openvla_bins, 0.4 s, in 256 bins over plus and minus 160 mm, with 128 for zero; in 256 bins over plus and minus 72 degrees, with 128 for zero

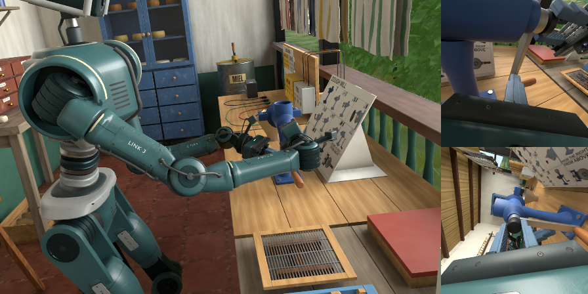R 204 -46 1167, -3 -32 95, 52 80 29, 29. L 198 33 1240, 87 31 -39, -48 33 -81, 0. Base. Camera 560, -11 -94 -33

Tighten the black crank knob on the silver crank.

128 128 128 126 102 203 40 128 128 128 128 128 128 1 128 128 128
